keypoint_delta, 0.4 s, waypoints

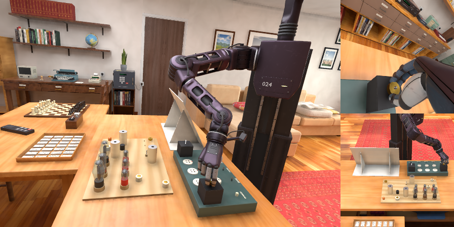R 159 350 492, 0 100 -1, -42 0 -91, 15, tips 8 23 103, 21 50 105, 5 52 105, -8 34 53, -18 33 48. Base. Camera 1259, 2 28 96, 100 -8 0

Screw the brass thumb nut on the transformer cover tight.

R502500500498499483498499520t511530488i496485493m499484492r500500497l500500497 B500500500
